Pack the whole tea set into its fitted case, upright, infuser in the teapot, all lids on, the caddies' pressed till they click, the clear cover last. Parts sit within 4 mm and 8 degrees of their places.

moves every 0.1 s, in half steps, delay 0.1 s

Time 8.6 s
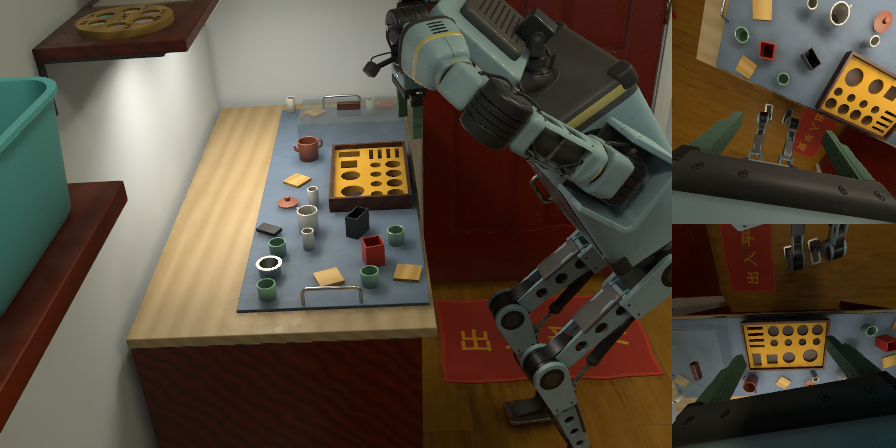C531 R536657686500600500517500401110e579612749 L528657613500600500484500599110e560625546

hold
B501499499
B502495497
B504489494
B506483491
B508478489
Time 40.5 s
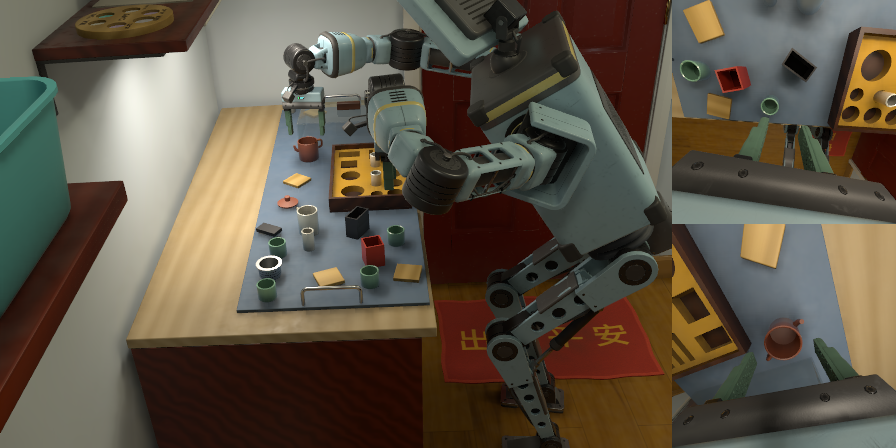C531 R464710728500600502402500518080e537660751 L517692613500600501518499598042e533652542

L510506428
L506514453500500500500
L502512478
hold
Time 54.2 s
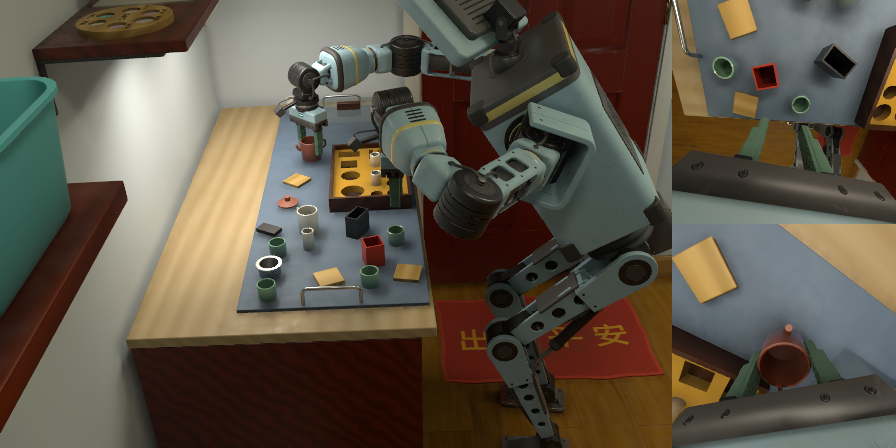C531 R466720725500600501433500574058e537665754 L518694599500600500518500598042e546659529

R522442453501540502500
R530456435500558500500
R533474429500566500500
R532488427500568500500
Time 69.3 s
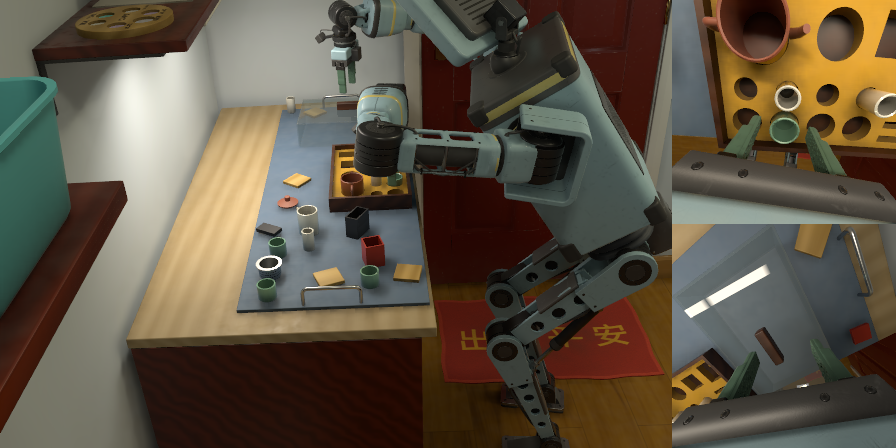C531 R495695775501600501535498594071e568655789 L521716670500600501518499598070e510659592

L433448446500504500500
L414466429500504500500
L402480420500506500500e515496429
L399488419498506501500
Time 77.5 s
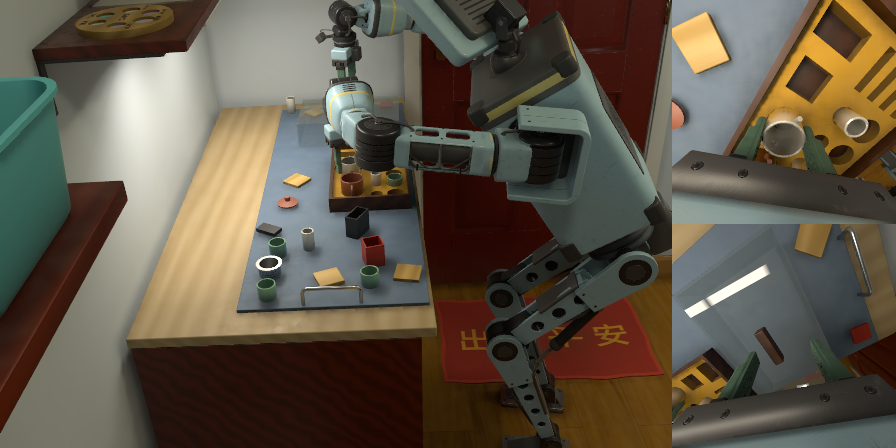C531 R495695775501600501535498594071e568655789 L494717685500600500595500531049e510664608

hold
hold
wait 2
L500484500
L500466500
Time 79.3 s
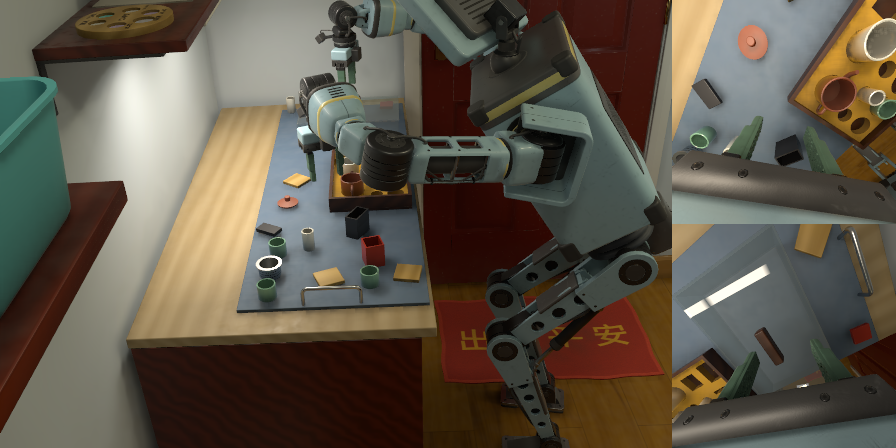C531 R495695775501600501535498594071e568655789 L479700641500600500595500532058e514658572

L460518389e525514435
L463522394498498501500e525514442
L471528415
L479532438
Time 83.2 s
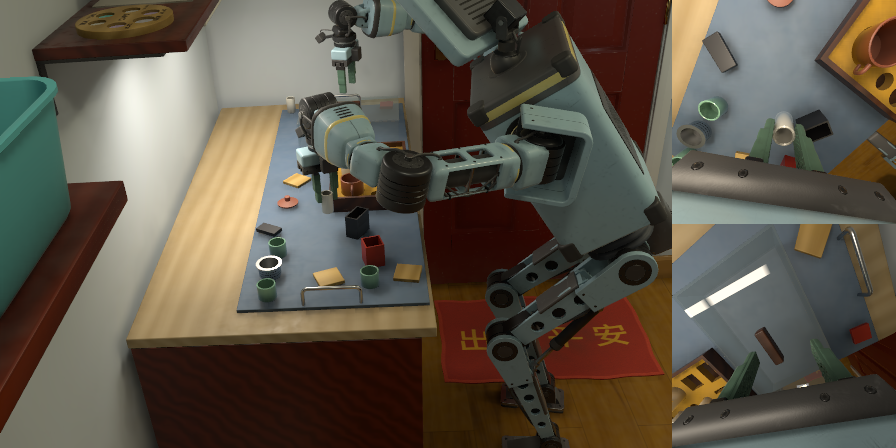C531 R495695775501600501535498594071e568655789 L482703625499600500594501533027e520660558

L584494600
L583500598e477486566
L579510591e480488566
L560528570e484502553
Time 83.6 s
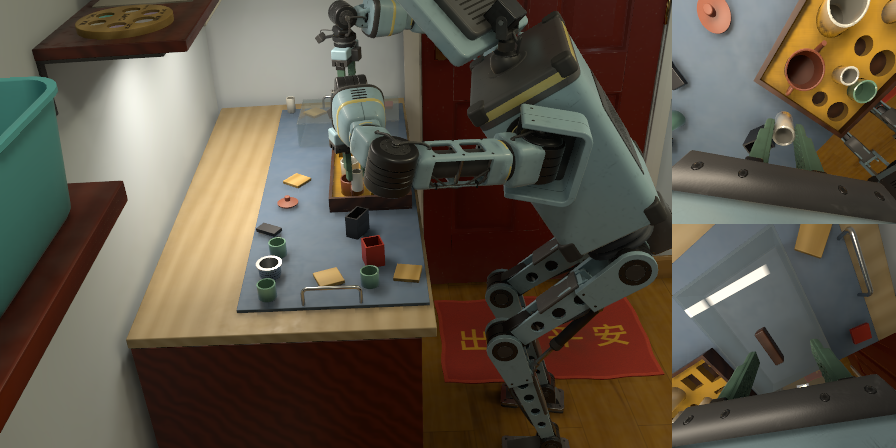C531 R495695775501600501535498594071e568655789 L500702646500600500594501533027e514658571

L539544545e488514536
L519540521e492518518
L507526508e497516506
L499510503e499506498
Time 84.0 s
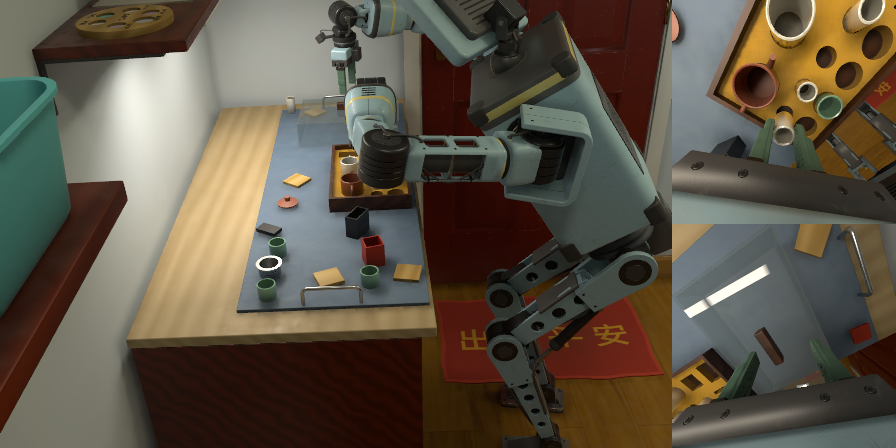C531 R495695775501600501535498594071e568655789 L510709657500600500594500533027e512659580

L500504500
hold
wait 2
L500502500
L499506498
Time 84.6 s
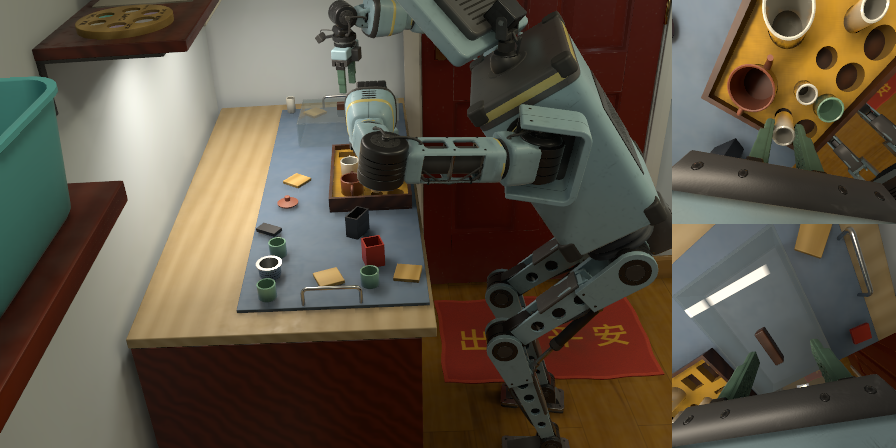C531 R495695775501600501535498594071e568655789 L510710658500600500594500533027e511660580

L499510498
L500512500
L500512500
L500512500
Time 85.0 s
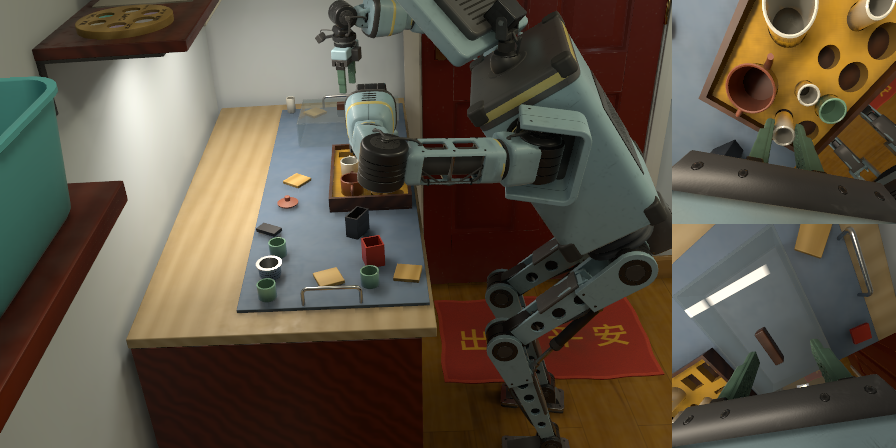C531 R495695775501600501535498594071e568655789 L510712657500600500594500533027e511661580

L500512500
L500512500
L500510500
L500510500
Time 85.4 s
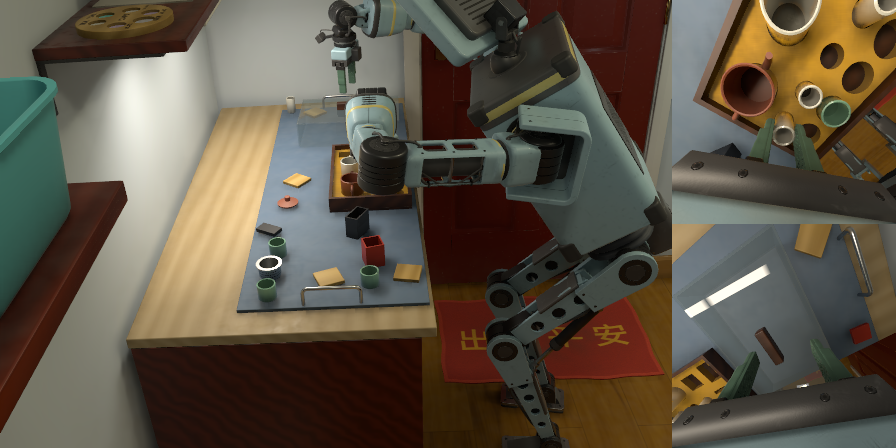C531 R495695775501600501535498594071e568655789 L510715657500600500594500533027e511663579

L500512500
L500512500
L500508500
hold
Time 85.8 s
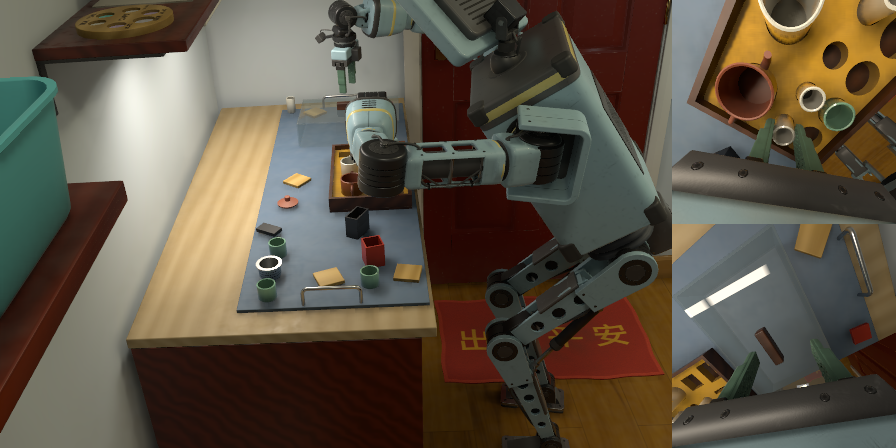C531 R495695775501600501535498594071e568655789 L510717657500600500594500533027e511664579

hold
L500500500
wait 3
L500500500500500500515
hold
hold
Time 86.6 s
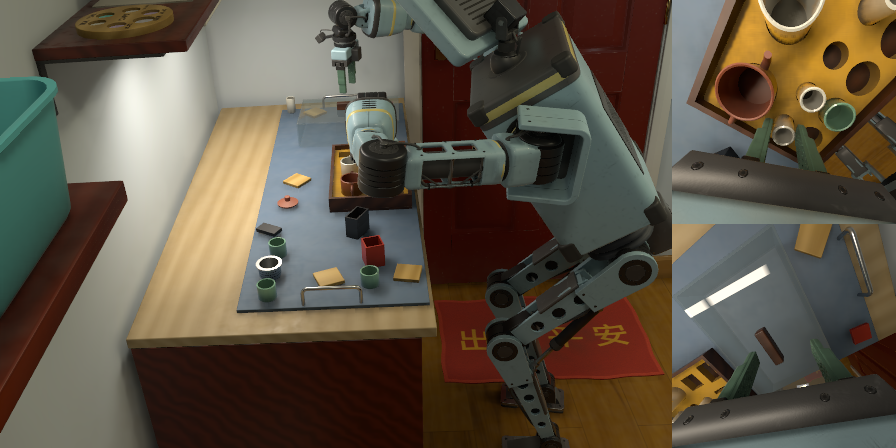C531 R495695775501600501535498594071e568655789 L510717657500600500594500533032e511664579

hold
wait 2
L501486497500500500516
L500472491
L498456471500502500500
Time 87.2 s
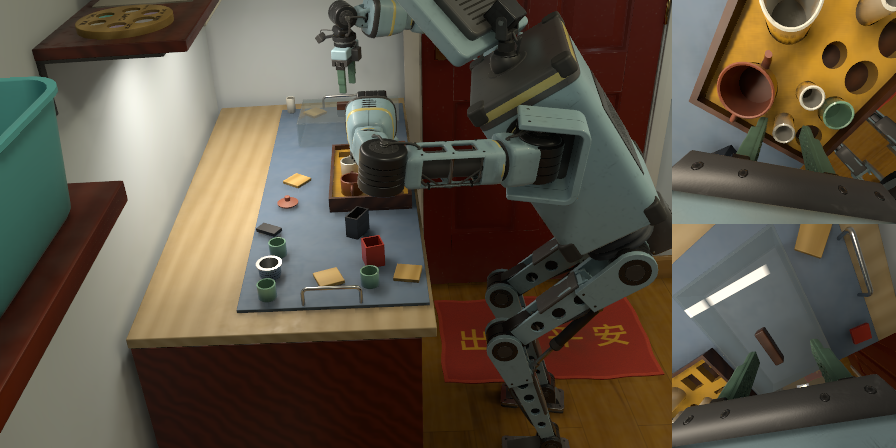C531 R495695775501600501535498594071e568655789 L510715657500600500594500533053e511664579

L496450447
L493462414500504500500
L492478392500506500500e541496397
L491490381500506500500e550502394
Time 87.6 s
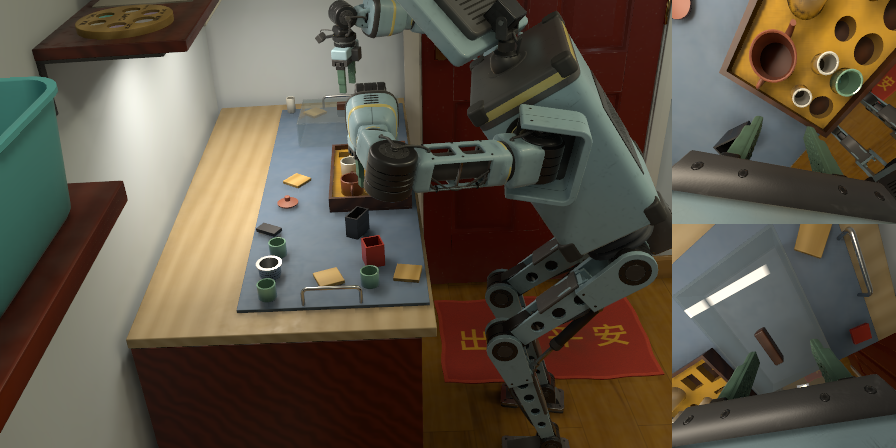C531 R495695775501600501535499594071e568655789 L508707643500600500595500531058e515660569

L491496381500506500500e558508396
L491498381499508498500
L491498381499508498500
L492500383500506500500
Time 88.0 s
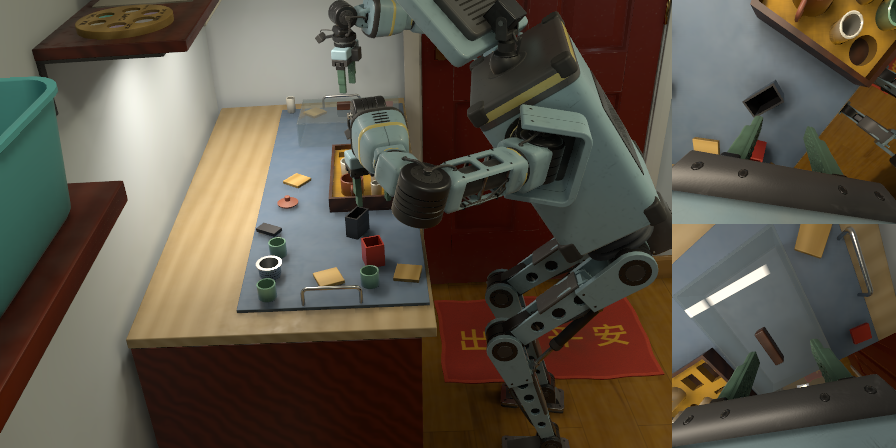C531 R495695775501600501535499594071e568655789 L506706617500600500597500526058e527662546

L491504386498506501500
L493508405
L494512428500504500500
L496516456e532504475
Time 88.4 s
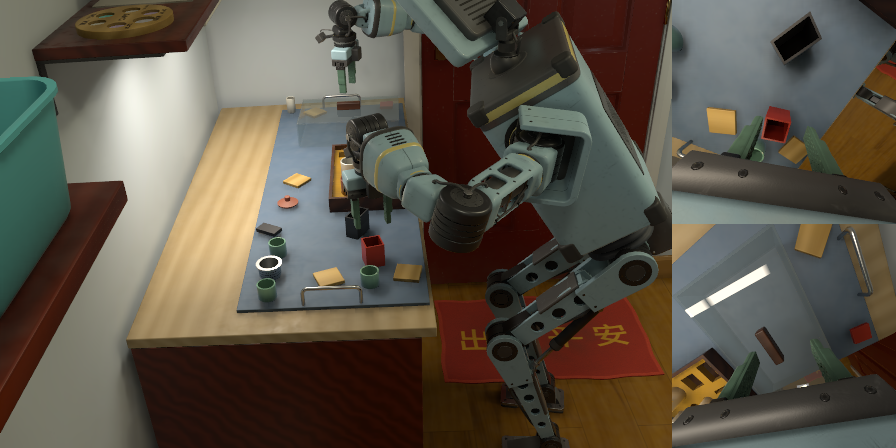C531 R495695775501600501535499594071e568655789 L504707595500600500597500522058e543666530

L497516479e516498488
L499508494
hold
L500500500
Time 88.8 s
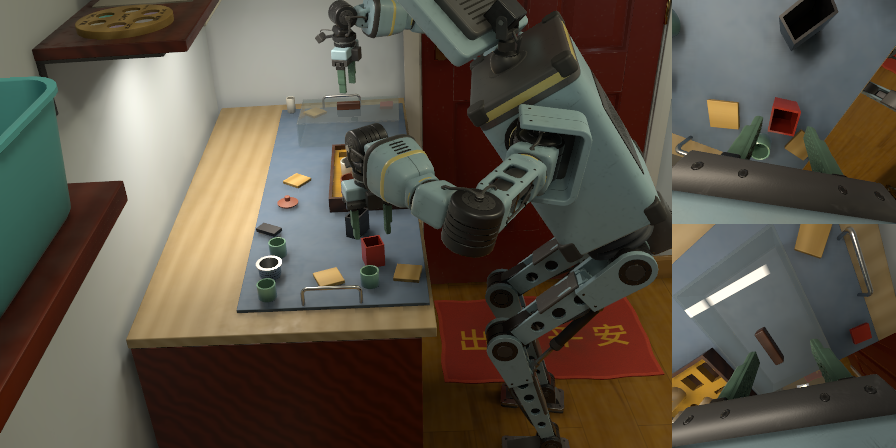C531 R495695775501600501535498594071e568655789 L504709590500600500598500521058e548667527

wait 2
L500514500500500500506
L500528500
L500536500
L501536502
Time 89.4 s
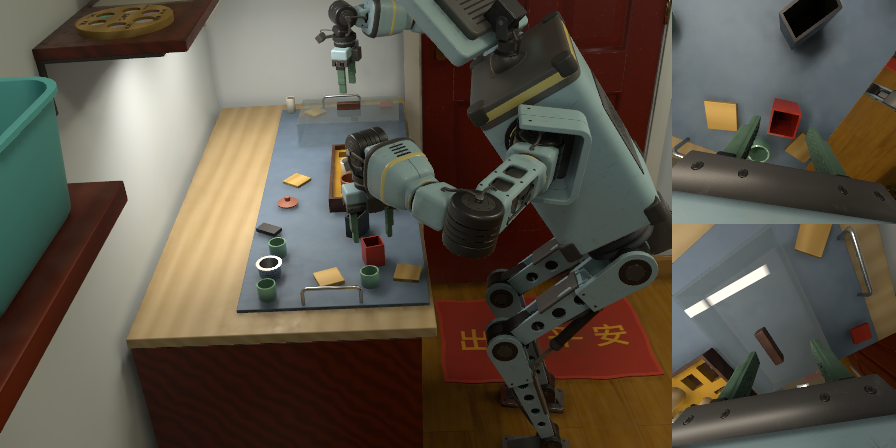C531 R495695775501600501535498594071e568655789 L504712590500600500598500521064e548668527

L500530500498498501500
L500520500
L500510500500500500500
L500502500
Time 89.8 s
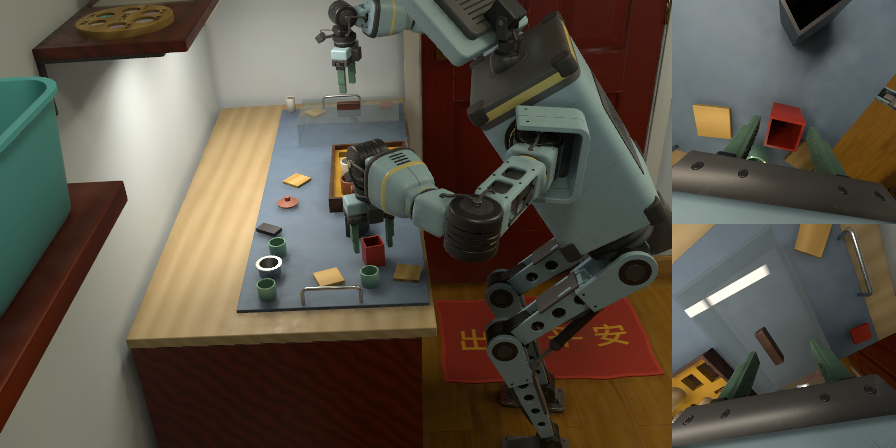C531 R495695775501600501535498594071e568655789 L504718590499600500598501522064e548669526

hold
hold
hold
L500500500500500500460
L500500500500500500460
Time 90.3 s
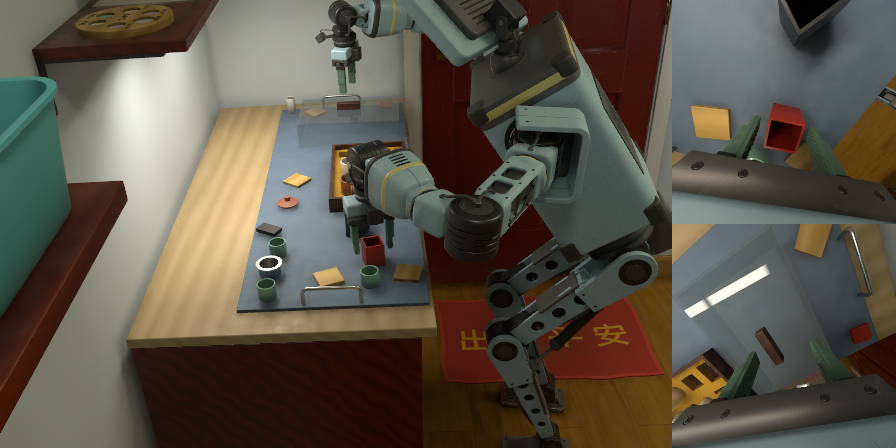C531 R495695775501600501535498594071e568655789 L504719590499600500598501522064e548670526

L500500500500500500460
L500500500500500500460
L500500500500500500490
L500500500500500500490
L500500500500500500490
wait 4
L500486500
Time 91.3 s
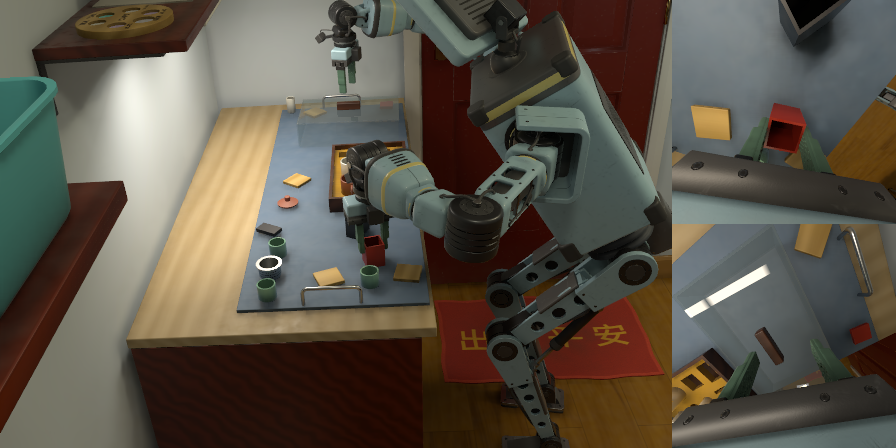C531 R495695775501600501535498594071e568655789 L504719590499600500598501522041e548670526

L499470503
L498448508
L497432520500502500500
L496422550500504500500
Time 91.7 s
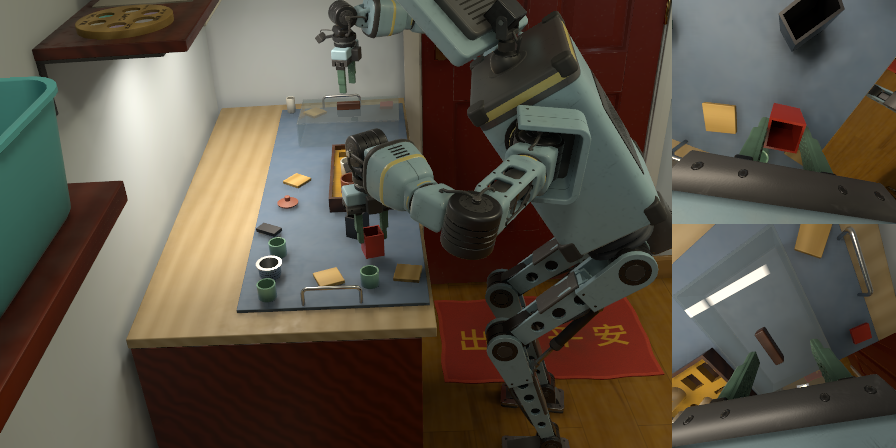C531 R495695775501600501535498594071e568655789 L504711591499600500598501522041e547668527

L492424580499506498500e432460559
L488446605499506498500e420460577
L487468620500508500500e419468589
L487480624501508502500e426470597
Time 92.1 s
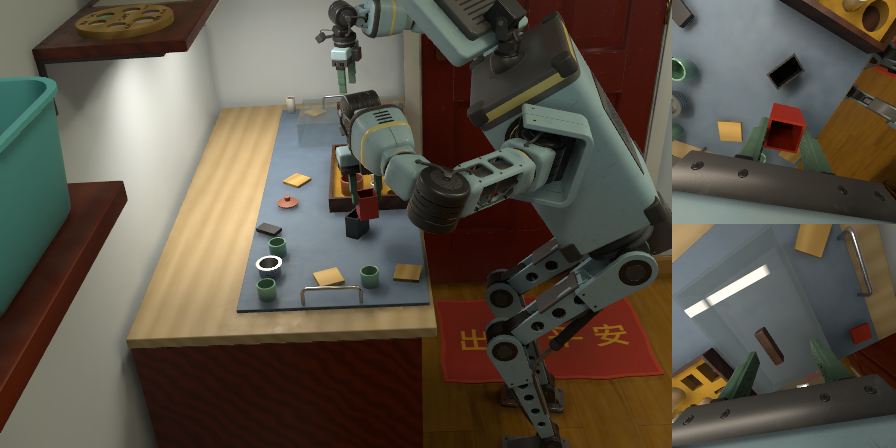C531 R495695775501600501535498594071e568655789 L502697610500600499598500518041e534661538

L487482624501508502500
L487484624500508500500
L487482624500508500500
L487484624500508500500e461478614
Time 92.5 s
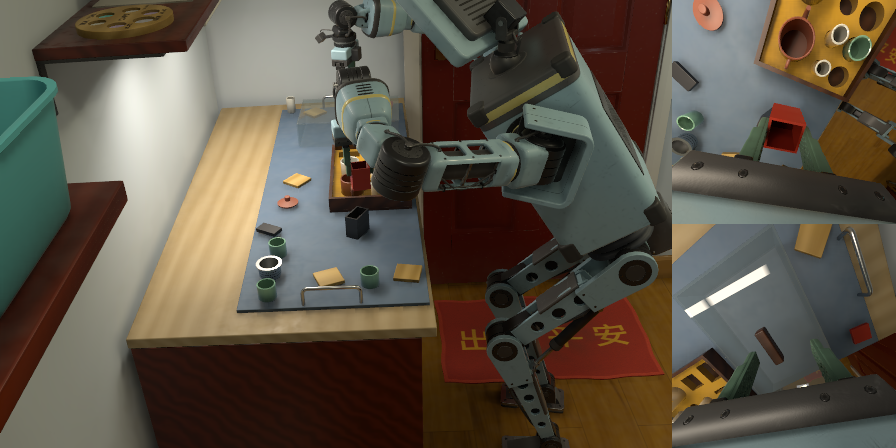C531 R495695775501600501535498594071e568655789 L499693637500600499599500511041e519655561

L487484624503508501500e473474614
L487482624503508501500
L487482624501508502500
L486482625501508502500
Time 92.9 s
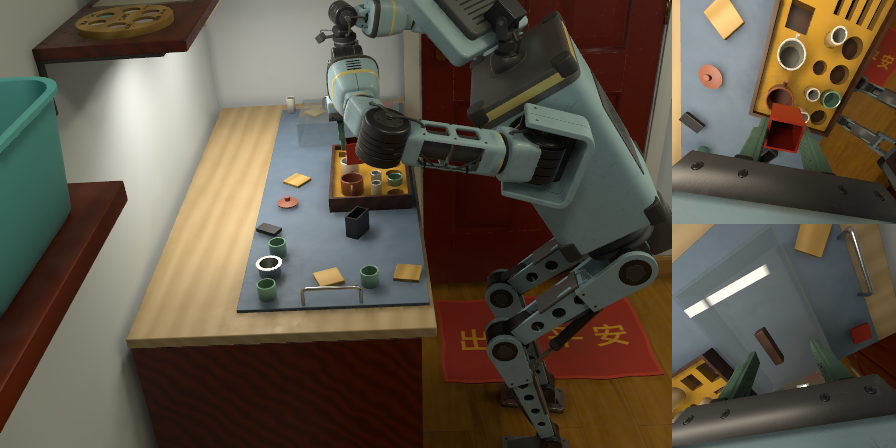C531 R495695775501600501535498594071e568655789 L497689664501600500600499505041e512651586

L487486624501508502500
L486498622501508502500e521492626
L486518618503508501500e527504620
L488556589503506501500e519526586
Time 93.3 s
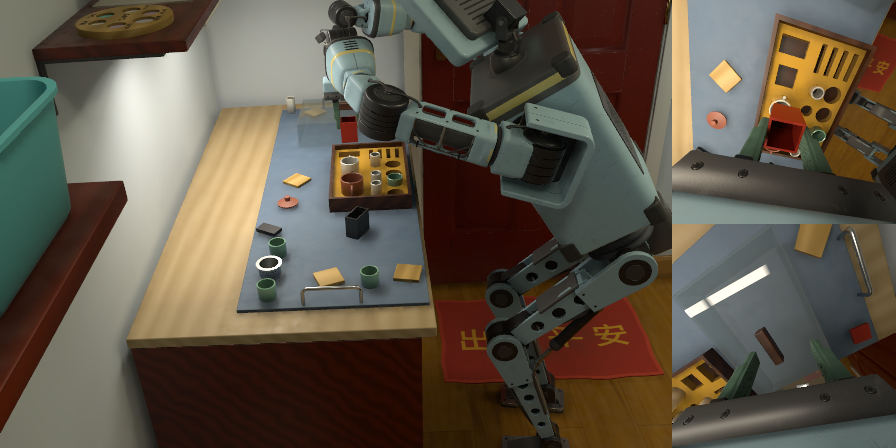C531 R495695775501600501535498594071e568655789 L495688691501600499600499500041e514649614

L492590555501504502500
L493594525
L497578506
L499550498
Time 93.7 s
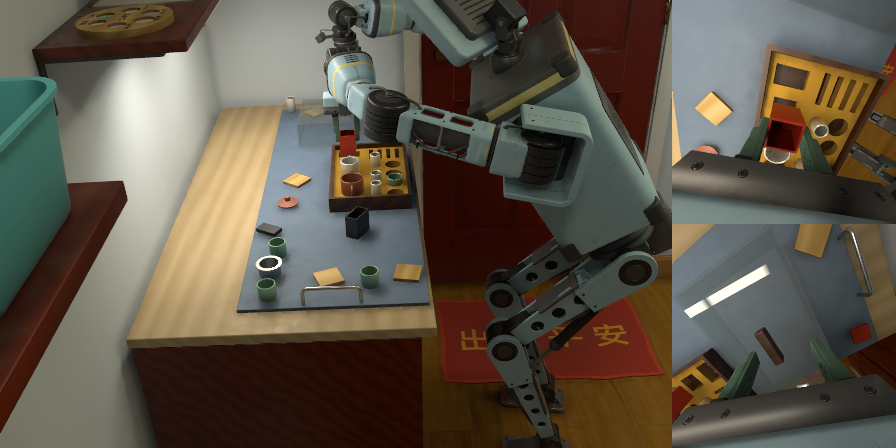C531 R495695775501600501535498594071e568655789 L494705702500600500600500497041e516657628

L499528498
L499512498
hold
hold
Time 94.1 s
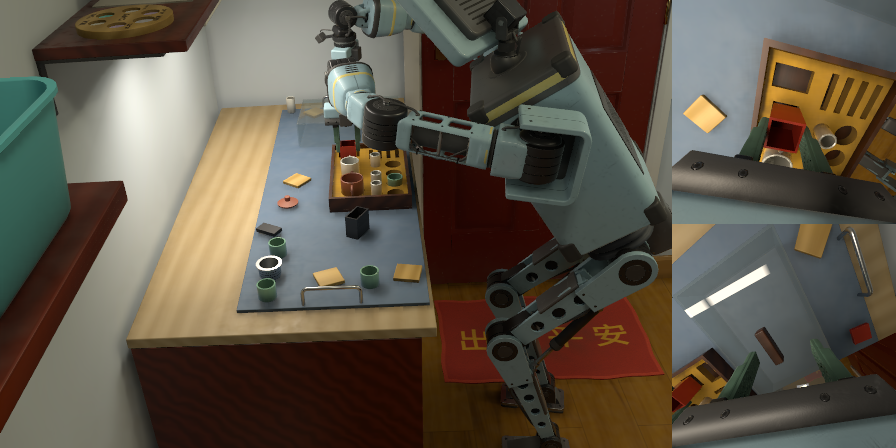C531 R495695775501600501535498594071e568655789 L494711701500600500600500497041e515661627

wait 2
L498500501495500496500
L497500502489500488500
L499504503489500488500
L501508502494500494500
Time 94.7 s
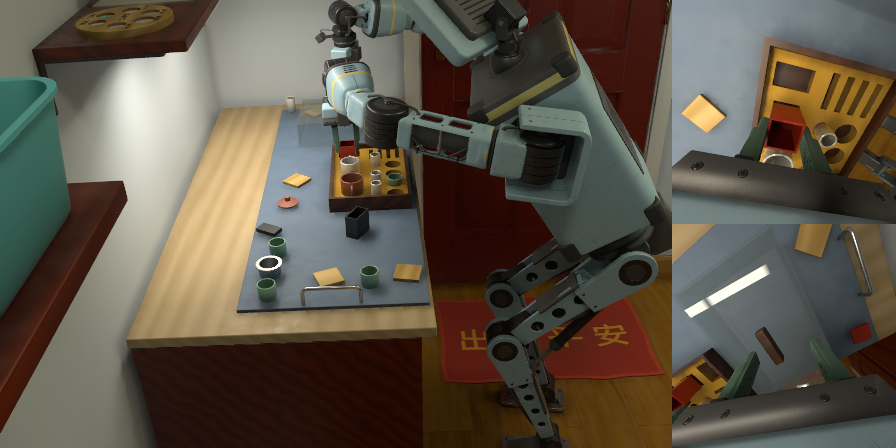C531 R495695775501600501535498594071e568655789 L493711701504600496600496497041e516661631

L498508501
L497504502
L496502505
L496500505
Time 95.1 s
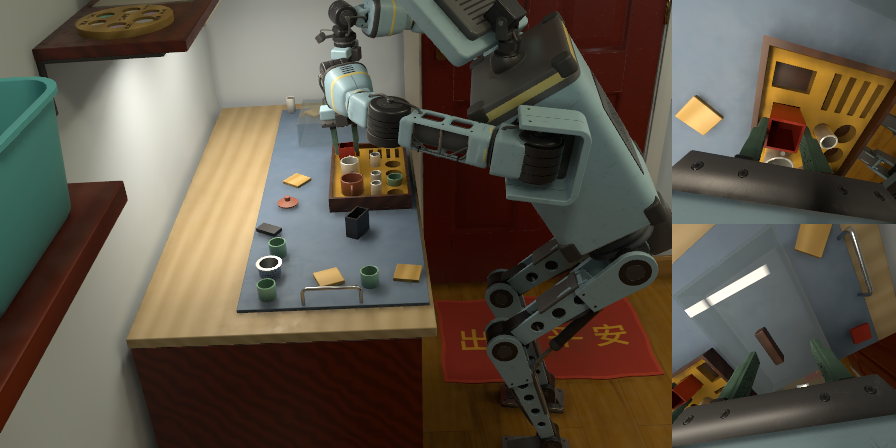C531 R495695775501600501535498594071e568655789 L493712702507600494600493497041e518663633

L497500504501500502500
L498502501506500506500
L500504500510500510500
L502506499512500509500
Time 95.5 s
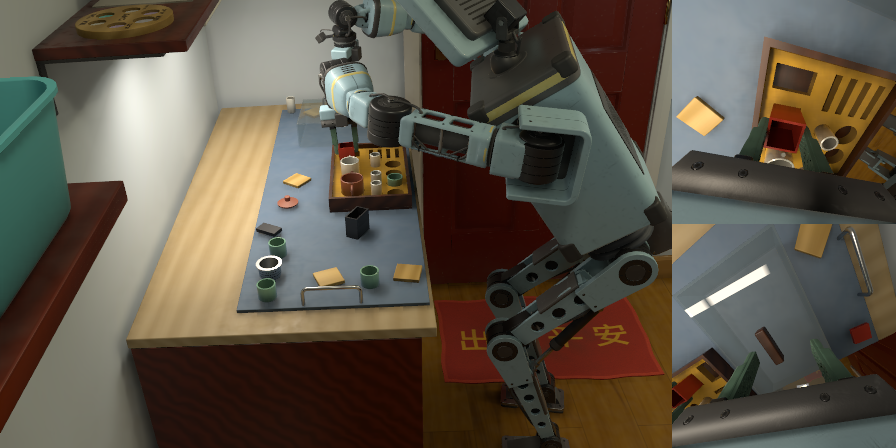C531 R495695775501600501535498594071e568655789 L493712702506600494600494497041e518663633

L502506499509500508500e488492470
L502508499
L502512499
L500514500
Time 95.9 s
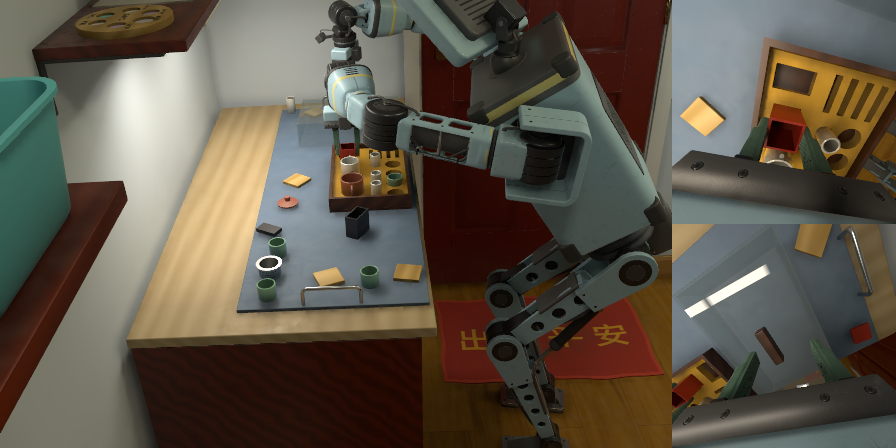C531 R495695775501600501535498594071e568655789 L493713702500600500600500497041e515661627

L500518500
L500522500
L500522500
L500522500
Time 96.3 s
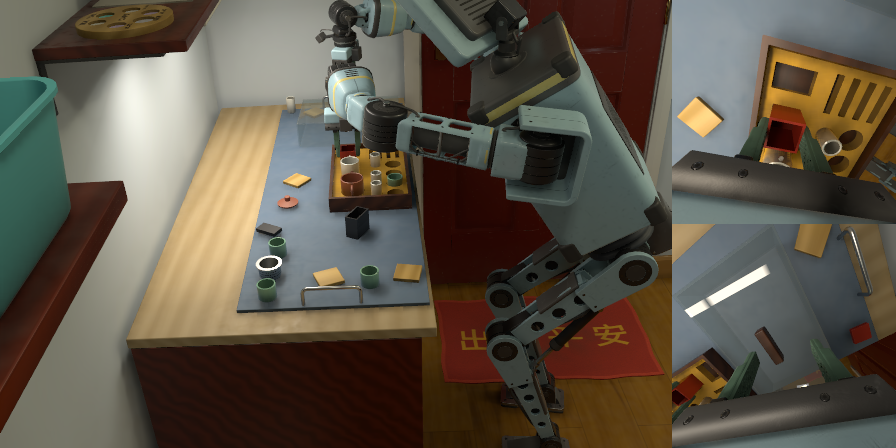C531 R495695775501600501535498594071e568655789 L493714702500600500600500497041e515662627

L500522500
L500522500
L500520500
L500518500
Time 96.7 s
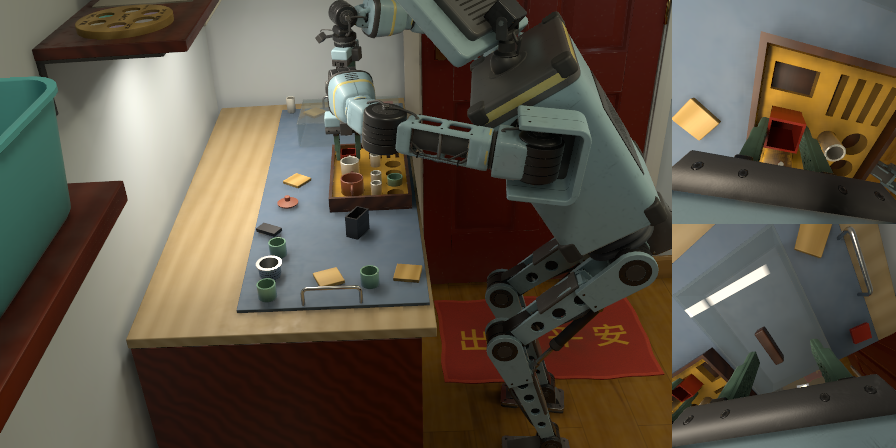C531 R495695775501600501535498594071e568655789 L494717701500600500600500497041e515664627

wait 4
L500510500499500498515
L500504500
L500502500
L500496500
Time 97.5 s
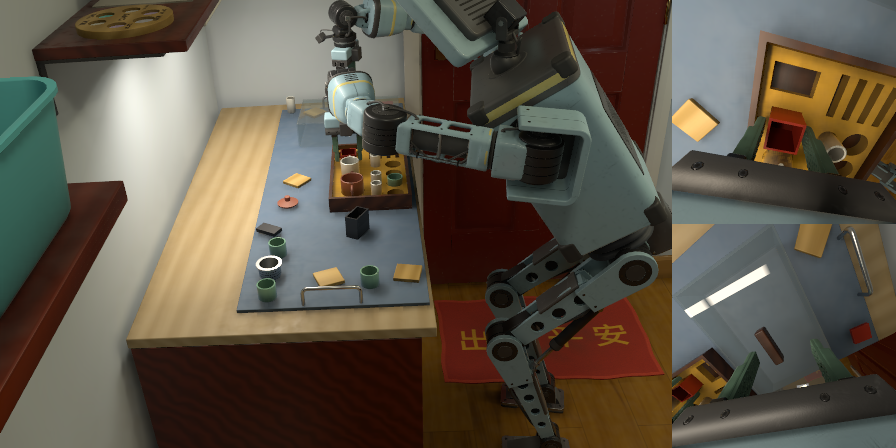C531 R495695775501600501535498594071e568655789 L494717701501600500600499497051e515664627

hold
hold
hold
hold
L499484498
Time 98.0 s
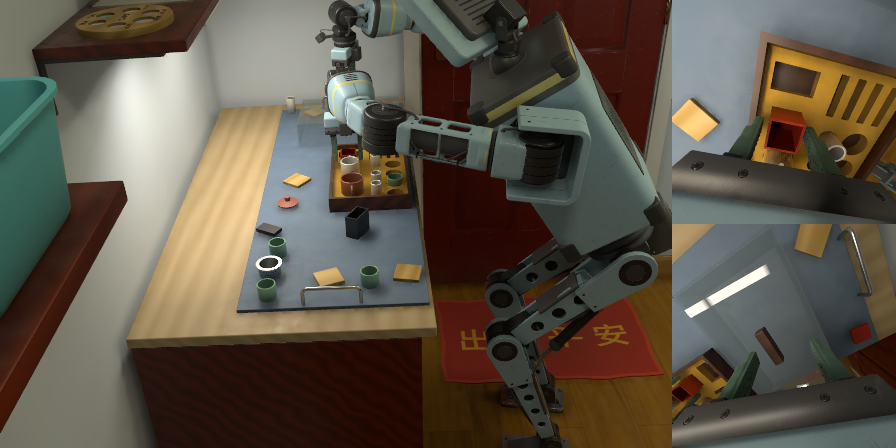C531 R495695775501600501535498594071e568655789 L493717702501600500600499497056e515664627

L497464495500502500500
L490444478501504502500
L483436457500508500500
L468448426500514500500e486468434
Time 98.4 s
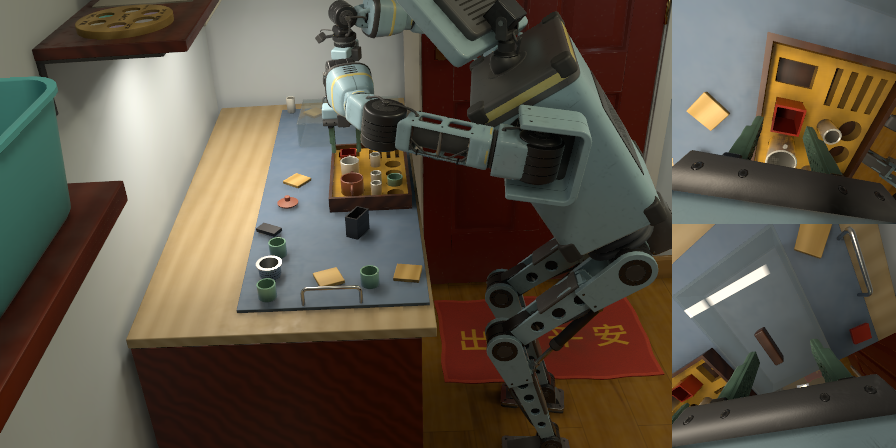C531 R495695775501600501535499594071e568655789 L492708698500600500600500495056e514661625

L456470401500520500500
L450490386500522500500
L450502383499522498500
L450508383499524498500e493510403
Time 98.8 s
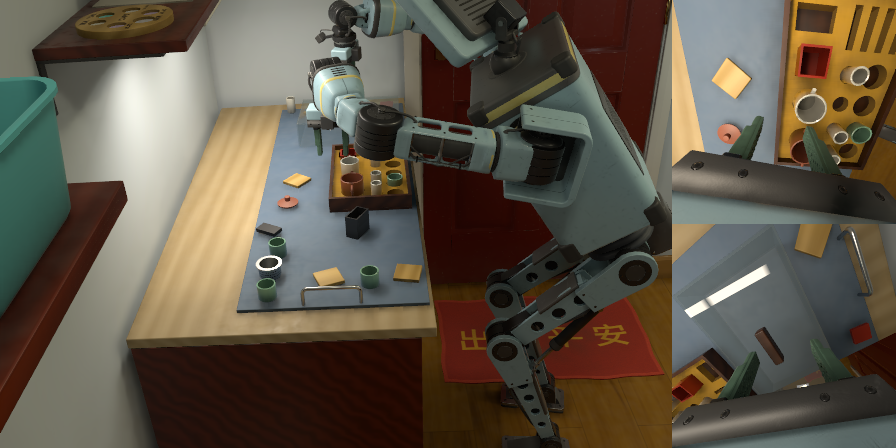C531 R495695775501600501535498594071e568655789 L482703677500600500598500480056e511657607

L449506384500524500500e501502408
L449506384500522500500
L450508383500522500500
L449506384500522500500
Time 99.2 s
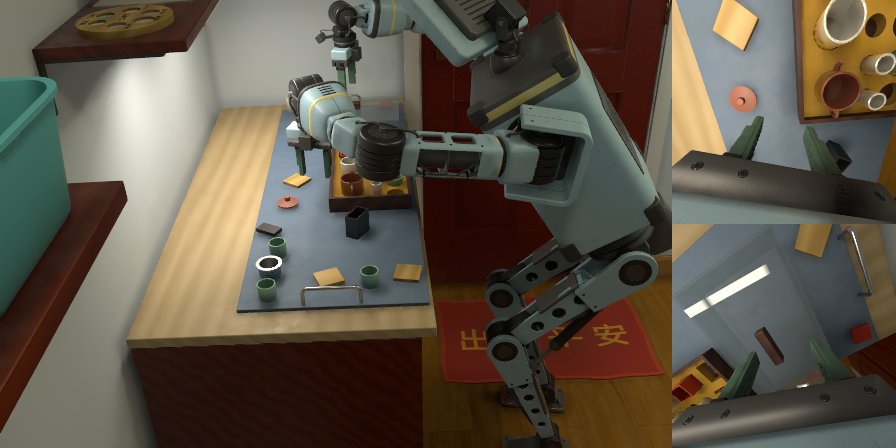C531 R495695775501600501535498594071e568655789 L471704652500600501593500464056e510659587

L449506384500522500500e512506436
L449504384498524501500e517502440
L449504384498524501500e518504446
L449510384500522500500e516506454
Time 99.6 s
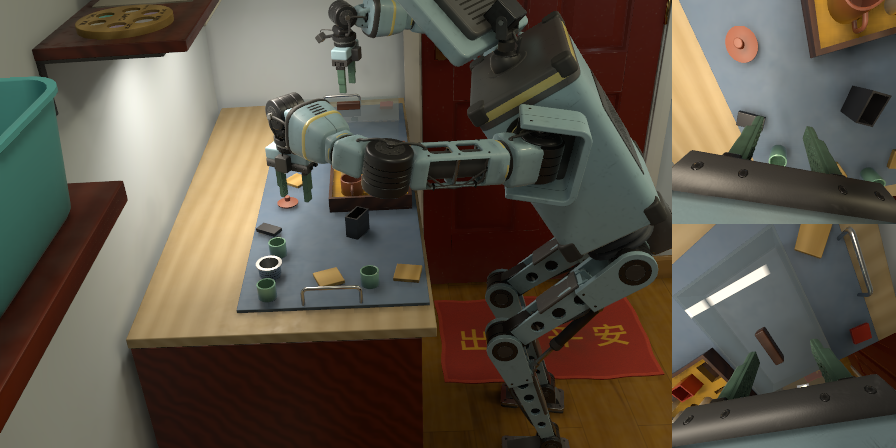C531 R495695775501600501535499594071e568655789 L460705627500600500586500448056e513661572

L450516391500520500500
L460528412498518501500
L473536440498514501500
L487534468
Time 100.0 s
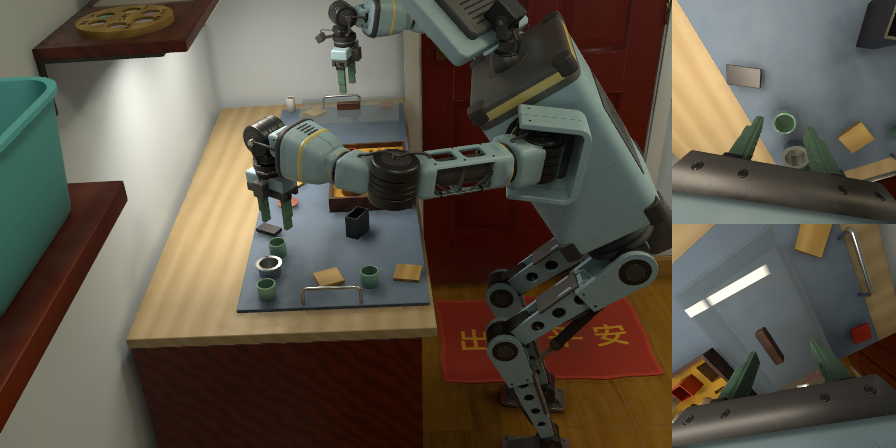C531 R495695775501600501535498594071e568654789 L451710605500600500577500437056e516663565

L496524489
L499512498
hold
hold
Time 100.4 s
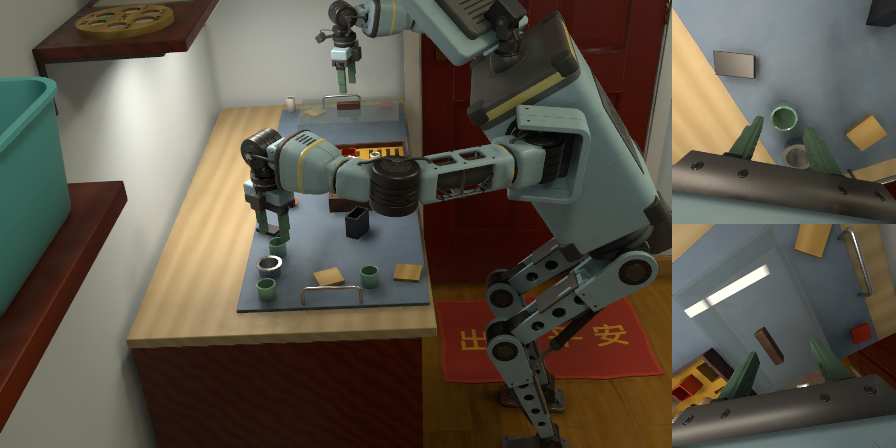C531 R495695775501600501535498594071e568654789 L450714603500600500576500435056e516666563

L500500500
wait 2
L502510503500500500506
L504522507
L504530507
L502530503
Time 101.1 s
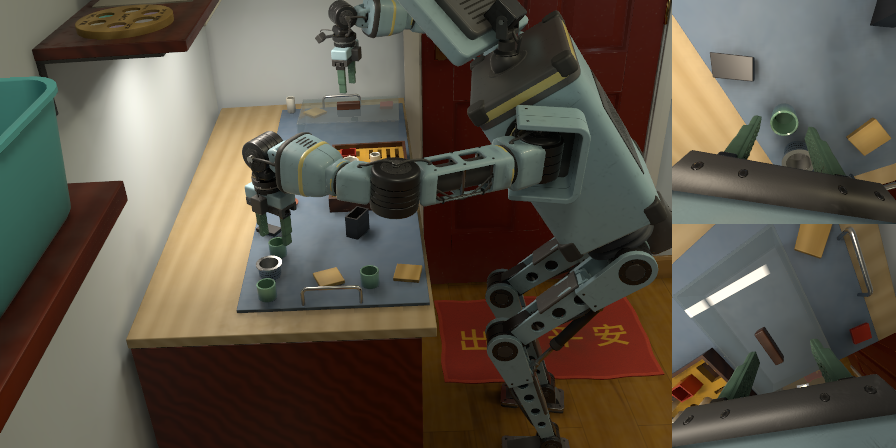C531 R495695775501600501535498594071e568654789 L450717603500600500576500435062e516667563

L499522503501502502500
L500514500
hold
L500502500
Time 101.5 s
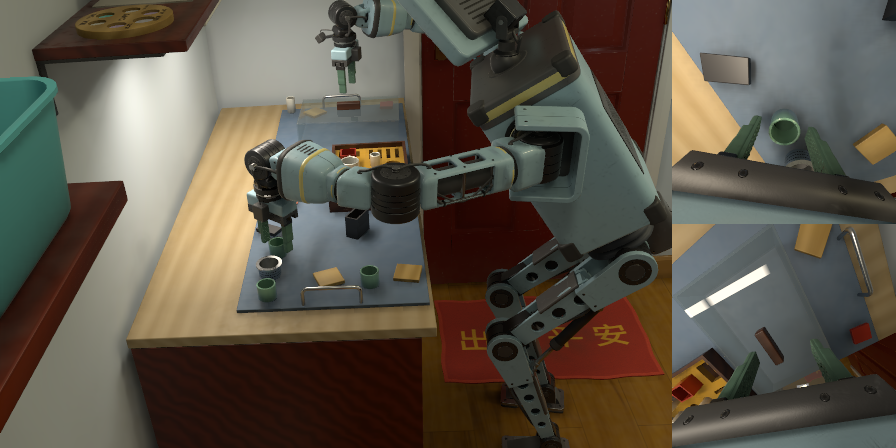C531 R495695775501600501535498594071e568654789 L450722604499600500576501435062e516669563

hold
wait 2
L500500500500500500460
L500500500500500500460
L500500500500500500460
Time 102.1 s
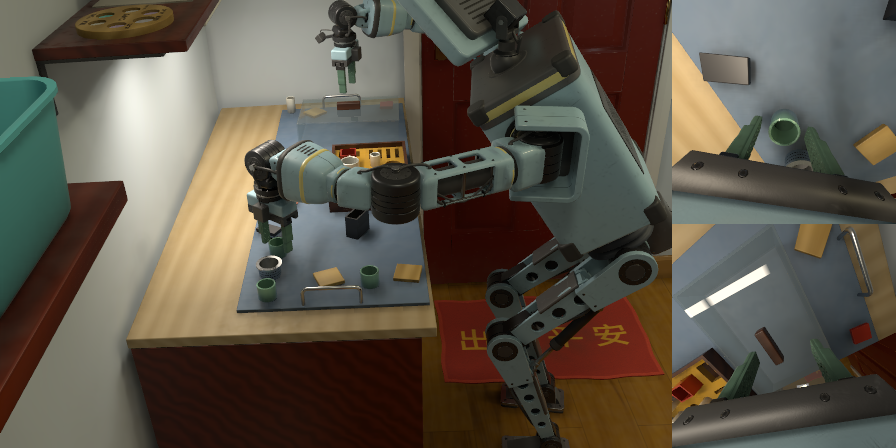C531 R495695775501600501535498594071e568654789 L450722604499600500576501435053e516669563

L500500500500500500460
hold
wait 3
L501488502
L501472502
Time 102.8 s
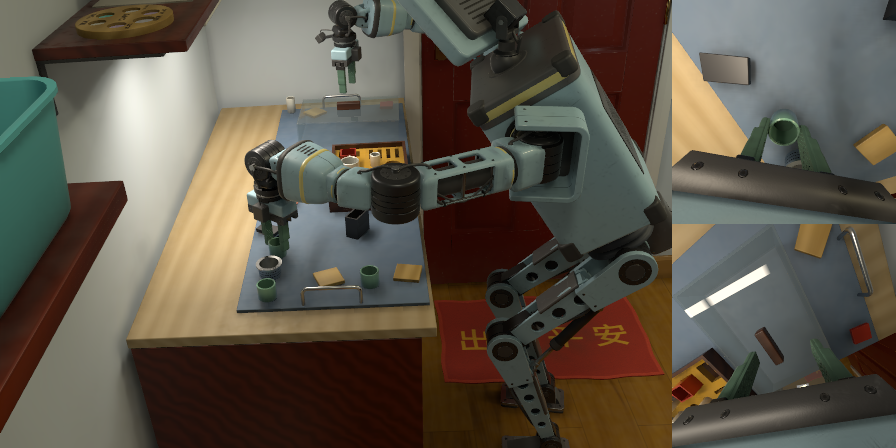C531 R495695775501600501535498594071e568654789 L450721604499600500576500435039e516669563

L504448507e501470502
L513430515
L532422541500504500500
L552428567502508499500
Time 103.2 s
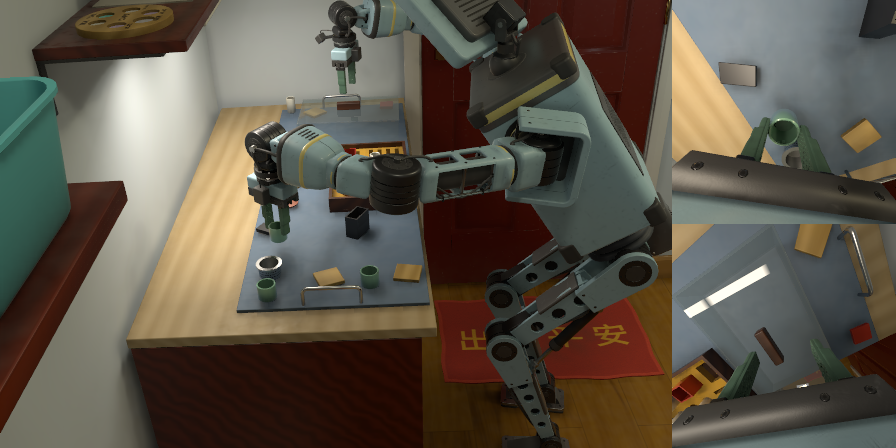C531 R495695775501600501535498594071e568655789 L452709606499600500576501435039e516664563

L566454584501510497500
L571476593499510498500e495484519
L576490597499510498500e491488526
L577492599500510500500e490490531
